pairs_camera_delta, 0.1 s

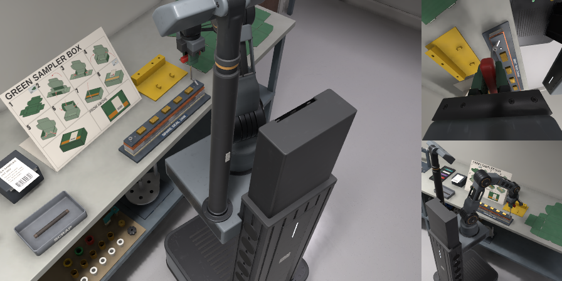R -70 -288 1512, -2 64 77, 63 60 -49, 17. Base. Camera 1168, 2 -63 -77

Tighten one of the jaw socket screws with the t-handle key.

position x=+4 y=+1 z=-1 grip=-17 | base forward=+0 left=+0 turn_left=+0.0
